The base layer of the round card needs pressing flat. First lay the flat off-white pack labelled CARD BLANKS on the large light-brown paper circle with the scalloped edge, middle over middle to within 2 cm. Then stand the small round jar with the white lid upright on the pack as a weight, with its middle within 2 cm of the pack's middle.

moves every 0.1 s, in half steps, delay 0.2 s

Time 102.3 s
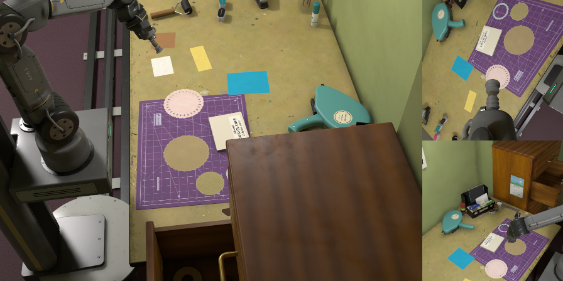C551 R449763547549584476432519429040e367697499

hold
R507508496504508499500
R516518490512520499500
R527528485522532499500
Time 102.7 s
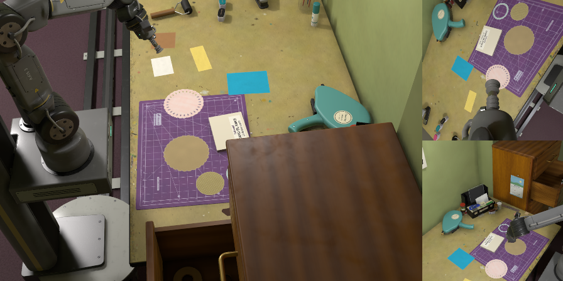C551 R449763547548584476431519430040e367697499

R534536481526542498500
R536540481528546497500
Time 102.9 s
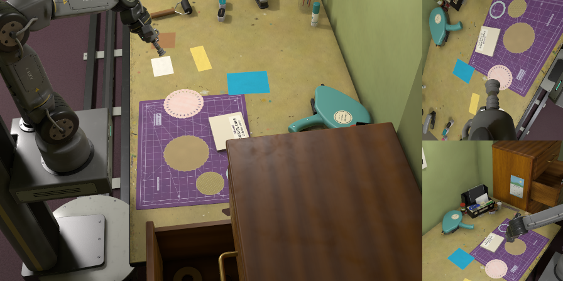C551 R452766546546586477423525441040e369697500

R538540480530546495500
R538540478530546495500
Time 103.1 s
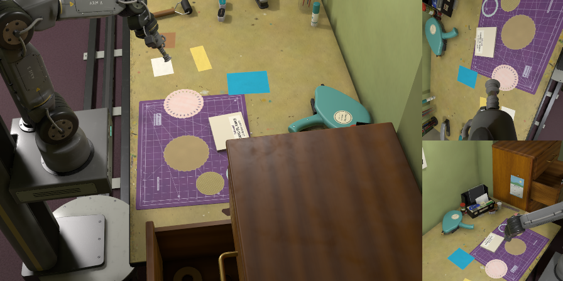C551 R457771543543588478414531459040e372697502

R538540478528546497500
R538540478528546497500
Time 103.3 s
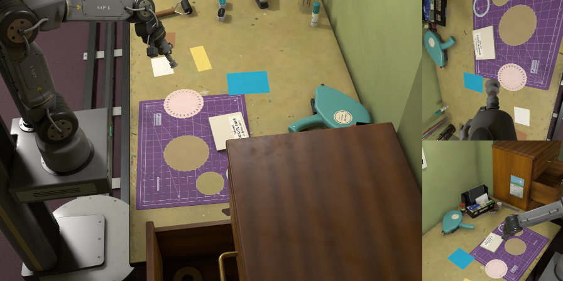C551 R461775541541589481409537479040e375697504

R536540481530546497500
R536540481530546497500
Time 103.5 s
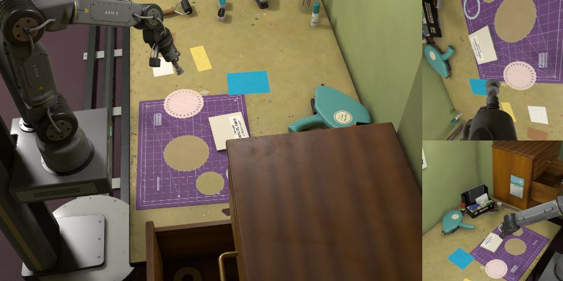C551 R465780539538591484408539499040e379697505

R538540478528546497500
R538540478528546497500
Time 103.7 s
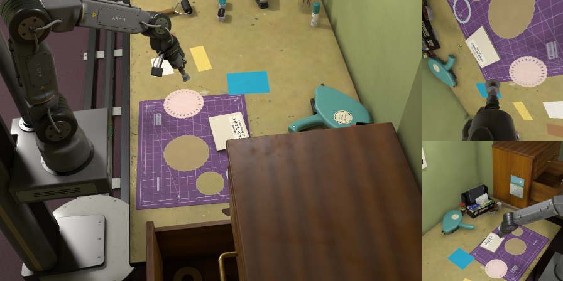C551 R469784537537592487410539520040e383698507

R538540480530546495500
R536540481530546495500
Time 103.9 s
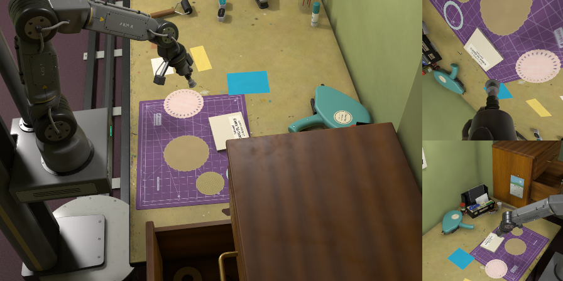C551 R473789534536593491416536540040e387698508

R536540479530546497500
R538540478528544497500
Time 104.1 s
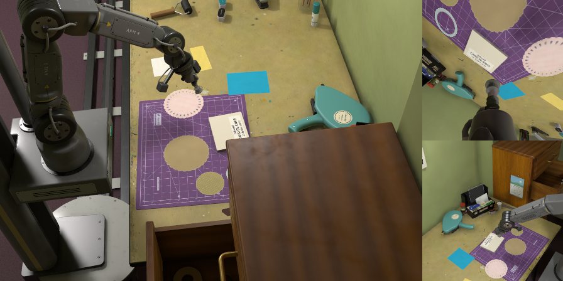C551 R478793532536593495425532558040e391699509

R538540478528546497500
R538540478530546497500
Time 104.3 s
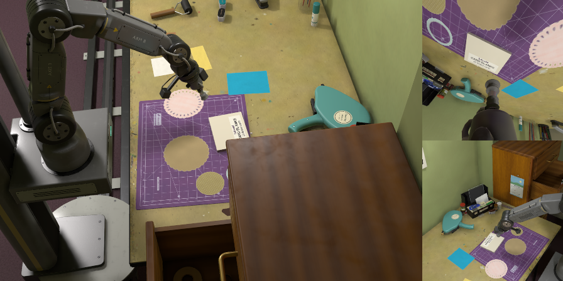C551 R482798530537593499437526573040e396700510

R536538481530546495500
R532534482526540496500
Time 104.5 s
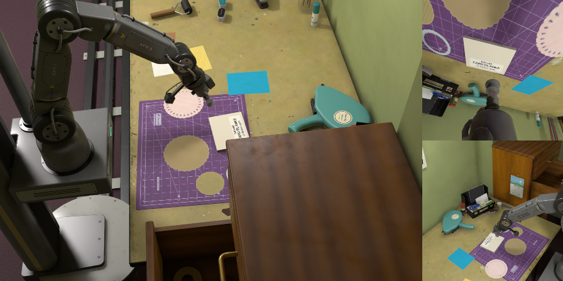C551 R486802527538593503451517586040e401702510

R527528485520532497500
R518518489514520499500
